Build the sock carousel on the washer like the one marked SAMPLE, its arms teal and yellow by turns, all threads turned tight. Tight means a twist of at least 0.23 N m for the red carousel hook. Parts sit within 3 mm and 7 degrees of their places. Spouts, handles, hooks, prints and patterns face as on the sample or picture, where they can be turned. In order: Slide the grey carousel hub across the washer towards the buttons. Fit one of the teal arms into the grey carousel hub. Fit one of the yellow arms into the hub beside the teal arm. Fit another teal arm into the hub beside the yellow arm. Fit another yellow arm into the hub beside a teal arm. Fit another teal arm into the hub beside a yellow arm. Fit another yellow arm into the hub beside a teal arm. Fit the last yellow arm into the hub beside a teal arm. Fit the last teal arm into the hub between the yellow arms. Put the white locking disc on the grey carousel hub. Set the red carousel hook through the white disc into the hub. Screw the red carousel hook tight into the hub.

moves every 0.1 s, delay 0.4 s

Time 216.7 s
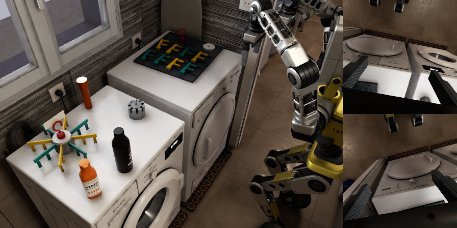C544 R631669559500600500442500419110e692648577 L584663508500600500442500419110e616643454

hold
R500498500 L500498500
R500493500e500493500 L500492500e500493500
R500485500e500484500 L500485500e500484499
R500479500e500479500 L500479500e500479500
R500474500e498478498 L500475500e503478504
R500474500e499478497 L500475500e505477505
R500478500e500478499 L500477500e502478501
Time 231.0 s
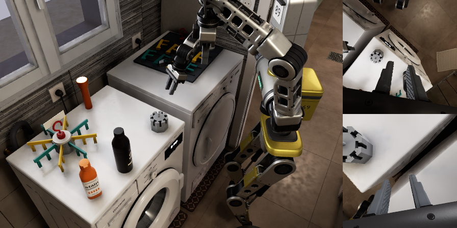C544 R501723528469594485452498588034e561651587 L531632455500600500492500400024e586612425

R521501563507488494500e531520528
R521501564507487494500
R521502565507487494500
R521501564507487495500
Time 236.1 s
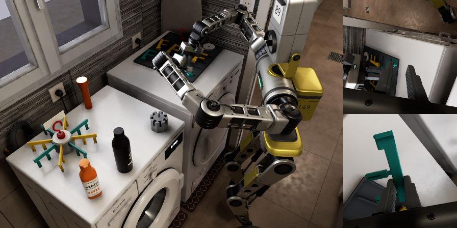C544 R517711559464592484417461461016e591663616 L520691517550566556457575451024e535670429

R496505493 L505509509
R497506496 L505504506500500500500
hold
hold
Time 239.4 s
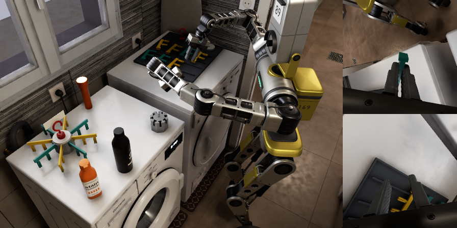C544 R527709579464593490411462476033e605672621 L519715516560579514423562482007e535678456

R518516554499523493500 L470499487505525520500e498487482
R518515553499522493500 L475499484506524519500e495488468
R517514549499521493500 L481501485507521517500
R515514544499519494500 L486505488506517513500
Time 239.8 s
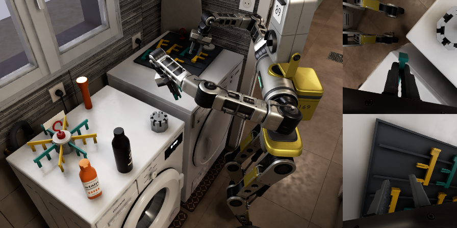C544 R533715600472596500404472503033e615679623 L509715509538593496408538510007e537671457

R511517535499515495500 L491515493504511508500
R508520524499510497500 L495525496503506504500
R504521513499505499500 L498526498502503502500
R501517505500502500500 L500521499
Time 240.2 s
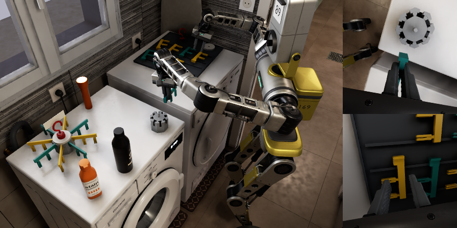C544 R541722625484599506409483538033e620683623 L498715502506600497412507547007e535666446

R500510501 L500512500500500500500
hold
hold
hold
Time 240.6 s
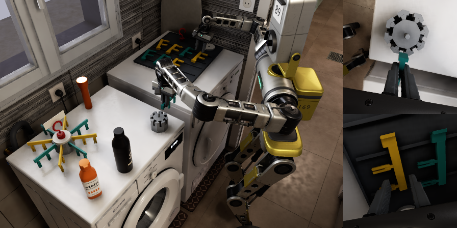C544 R544731634489599506414488550033e622684623 L496724500500600500416500555007e534670439

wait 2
R500502500499500499500 L500501500
R500504500499500498500 L500503500
R499505500498500496500 L500505500
R498505500497500495500 L500506500
R499505501497500495500 L500506500
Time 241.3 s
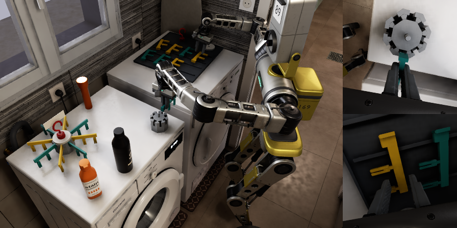C544 R544732634489599506414487550033e622684623 L496726500500600500416500555007e534672439

R499505501497500495500 L500505500
R500505500498500496500 L500505500
R500505500499500498500 L500506500
R500505500499500499500 L500506500
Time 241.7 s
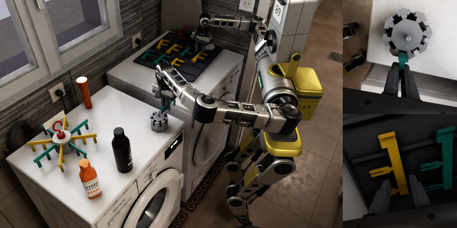C544 R544734634494600503414493551033e619683623 L496728500500600500416500555007e534673439

R500505500 L500505500
R499505500 L500505500
R500505500 L500505500
R500503500 L500505500e500499501
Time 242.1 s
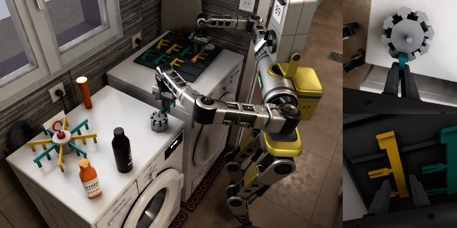C544 R544736634500600500414500551033e615681623 L496730500500600500416500555007e534674439

L500505500
L500505500
L500505500
L500506500
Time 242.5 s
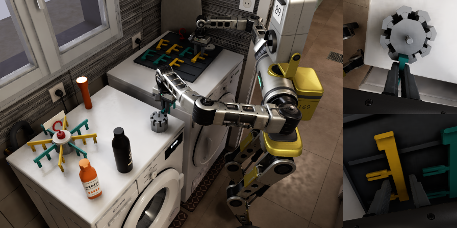C544 R544738634500600500414500551033e615681623 L496733500500600500416500555007e533675439

L500505500
L500503500
hold
hold
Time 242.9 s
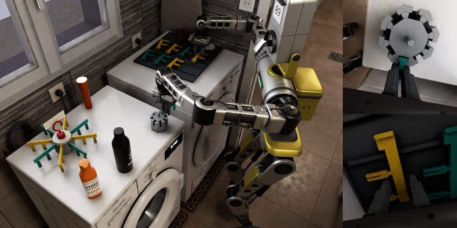C544 R544739634500600500414500551033e615681623 L496735500500600500416500555007e533676439

L500500500
hold
hold
hold
R500500500500500500467 L500500500500500500517
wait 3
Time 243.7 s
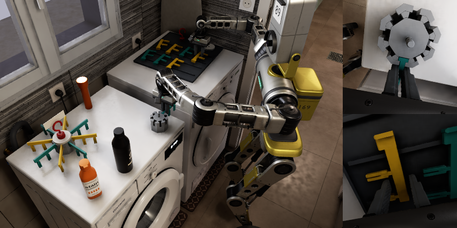C544 R544739634500600500414500551033e615681623 L496736500500600500416500555007e533676439

hold
hold
R500497500 L500497500
R500489500 L500490500
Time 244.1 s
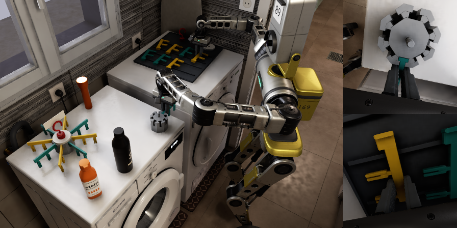C544 R544739634500600500414500551016e615681623 L496736500500600500416500555019e533676439

R500479498501499501500 L501482500
R499470494501496502500 L503474502499498499500
R496468487502493504500 L506471506498494497500
R493474476503487507500 L511476513497489494500
